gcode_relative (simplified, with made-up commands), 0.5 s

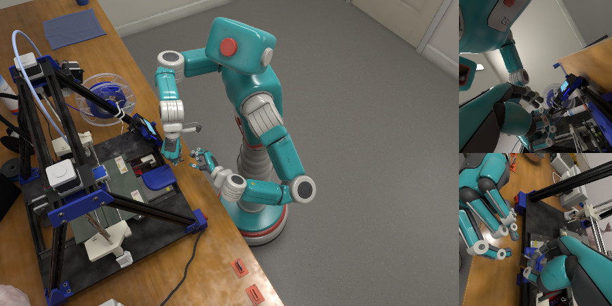R 319 133 118, -15 -17 -97, 52 82 -23, 0, tips 12 27 72, 12 36 73, 4 29 46, -7 27 40, -13 24 38. L 281 151 117, 83 -50 -26, 42 86 -31, 16, tips 10 -18 82, 16 -44 83, 4 -44 83, -7 -26 44, -14 -26 40. Camera 339 696 921, -17 -55 -82, -95 31 -1

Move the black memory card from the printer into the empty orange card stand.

T2 G91 G1 X16.4 Y-7.0 Z-4.7 A1.9 B-2.6 C-3.9 S16.6
